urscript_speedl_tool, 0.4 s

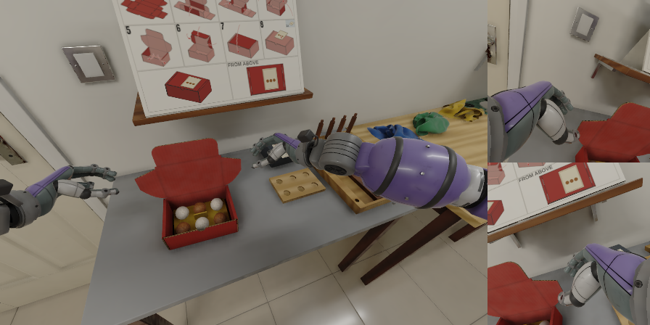R 34 343 403, -79 61 4, 3 -3 100, 40, tips 15 19 124, 23 74 125, 6 74 125, -10 40 66. L -324 340 304, 67 59 45, 55 3 -84, 40, tips 15 -19 124, 24 -74 125, 6 -75 125, -10 -40 66. Base. Head -15 42. Camera 530, 0 67 74, 100 0 0

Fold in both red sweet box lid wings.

speedl(in_tool([0.011, 0.015, 0.023, -0.02, 0.09, 0.09]), a=5) # right
rq_move(150) # right
set_thumb([0.000, 0.000, 0.000]) # right
set_index([0.000, 0.000, 0.000]) # right
set_middle([0.000, 0.000, 0.000]) # right
set_ring([0.000, 0.000, 0.000]) # right
speedl(in_tool([0.011, -0.007, 0.029, 0.05, 0.05, -0.10]), a=5) # left
rq_move(148) # left
set_thumb([0.000, 0.000, 0.000]) # left
set_index([0.000, 0.000, 0.000]) # left
set_middle([0.000, 0.000, 0.000]) # left
set_ring([0.000, 0.000, 0.000]) # left
set_base([0.000, 0.000, 0.000])
set_head([0.00, 0.00])
